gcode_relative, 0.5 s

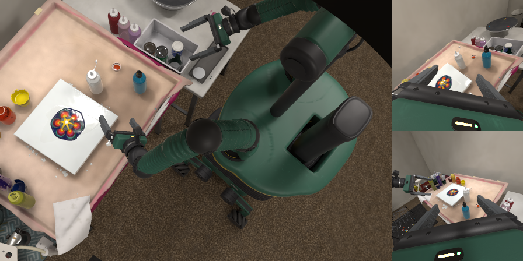R 434 45 378, 49 76 -43, 84 -54 0, 110. L 437 418 287, 80 -29 -52, -57 -64 -52, 110. Camera 49 656 1669, 11 -28 -95, -75 -66 11

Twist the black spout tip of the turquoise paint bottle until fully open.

T1 G91 G1 X17.7 Y9.0 Z-66.7 A0.1 B-0.2 C1.2 S110.0
T2 G91 G1 X41.5 Y-49.2 Z-6.9 A26.2 B8.4 C-18.4 S110.0
